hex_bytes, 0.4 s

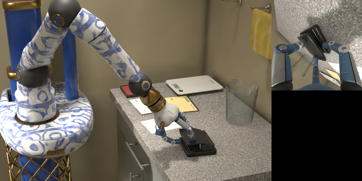R 161 747 1348, 60 80 10, -55 31 78, 53, tips 0 -39 145, 23 13 144, -35 15 145. Camera 799, 0 39 92, 100 1 0

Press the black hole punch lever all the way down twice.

6FF7766848008008007F180074A8118B386680E745852810
